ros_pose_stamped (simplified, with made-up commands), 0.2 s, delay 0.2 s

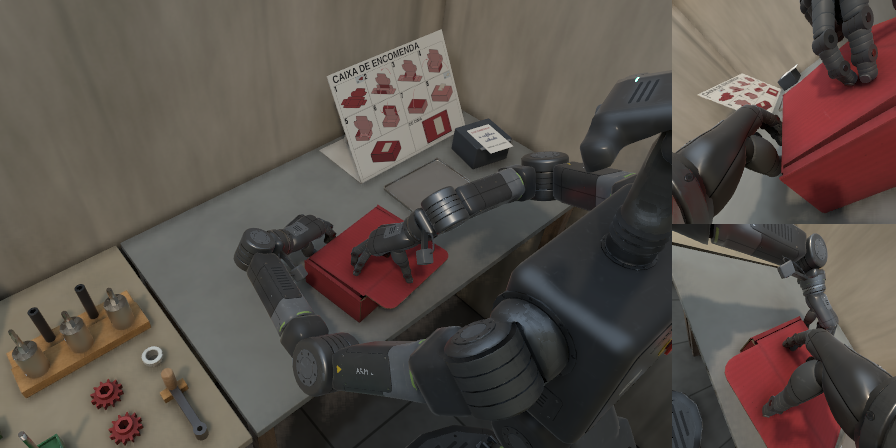R 381 48 938, -1 -1 -100, 81 58 -1, 96, tips 14 -9 124, 24 103 125, 6 105 125, -9 40 66, -21 39 59. L 557 70 885, 6 -46 -88, -12 88 -47, 18, tips 15 -30 124, 24 -64 125, 6 -63 126, -10 -41 66, -21 -39 60. Base. Camera -142 593 1838, 55 -44 -71, -63 -78 0
right_pose: {position: {x: 0.3814, y: 0.0479, z: 0.9379}, orientation: {x: -0.456, y: -0.890, z: 0.006, w: 0.003}}
right_gripper: {position: 0.0960}
right_thumb: {thumb_x: 0.0143, thumb_y: -0.0092, thumb_z: 0.1239}
right_index: {index_x: 0.0235, index_y: 0.1025, index_z: 0.1252}
right_middle: {middle_x: 0.0063, middle_y: 0.1048, middle_z: 0.1252}
right_ring: {ring_x: -0.0095, ring_y: 0.0402, ring_z: 0.0658}
right_little: {little_x: -0.0213, little_y: 0.0394, little_z: 0.0593}
left_pose: {position: {x: 0.5570, y: 0.0701, z: 0.8854}, orientation: {x: -0.065, y: 0.968, z: -0.241, w: 0.015}}
left_gripper: {position: 0.0183}
left_thumb: {thumb_x: 0.0147, thumb_y: -0.0301, thumb_z: 0.1244}
left_index: {index_x: 0.0235, index_y: -0.0637, index_z: 0.1254}
left_middle: {middle_x: 0.0058, middle_y: -0.0632, middle_z: 0.1256}
left_ring: {ring_x: -0.0097, ring_y: -0.0406, ring_z: 0.0657}
left_little: {little_x: -0.0210, little_y: -0.0393, little_z: 0.0601}
base: {forward: 0.0000, left: 0.0000, turn_left: 0.000}

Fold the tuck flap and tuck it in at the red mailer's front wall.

right_pose: {position: {x: 0.3792, y: 0.0466, z: 0.9236}, orientation: {x: -0.453, y: -0.883, z: -0.107, w: -0.056}}
right_thumb: {thumb_x: 0.0145, thumb_y: -0.0096, thumb_z: 0.1241}
right_index: {index_x: 0.0235, index_y: 0.1034, index_z: 0.1258}
right_middle: {middle_x: 0.0068, middle_y: 0.1034, middle_z: 0.1259}
right_ring: {ring_x: -0.0095, ring_y: 0.0403, ring_z: 0.0660}
right_little: {little_x: -0.0213, little_y: 0.0394, little_z: 0.0600}
left_pose: {position: {x: 0.5570, y: 0.0694, z: 0.8853}, orientation: {x: -0.064, y: 0.968, z: -0.241, w: 0.014}}
left_gripper: {position: 0.0186}
left_thumb: {thumb_x: 0.0145, thumb_y: -0.0296, thumb_z: 0.1243}
left_index: {index_x: 0.0235, index_y: -0.0635, index_z: 0.1253}
left_middle: {middle_x: 0.0058, middle_y: -0.0627, middle_z: 0.1255}
left_ring: {ring_x: -0.0098, ring_y: -0.0410, ring_z: 0.0653}
left_little: {little_x: -0.0207, little_y: -0.0393, little_z: 0.0599}
base: {forward: -0.0001, left: 0.0001, turn_left: 0.000}
